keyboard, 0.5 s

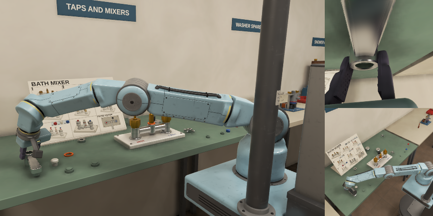R -478 353 834, -37 90 23, -53 0 -85, 37. Base. Camera 397, 0 21 98, 100 -1 0

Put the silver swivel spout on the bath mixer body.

> r29 x36
